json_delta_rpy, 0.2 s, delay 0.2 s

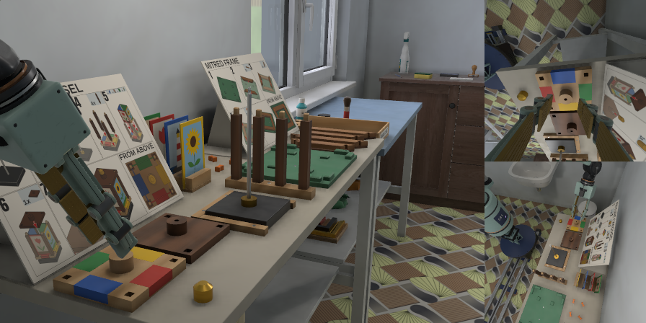R 796 129 86, -13 -47 -87, 97 -26 0, 60. Camera 329 661 384, 41 -87 -27, -91 -43 0

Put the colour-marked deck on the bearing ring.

{"arm": {"position": {"x": -0.2, "y": -2.4, "z": -5.2}}}
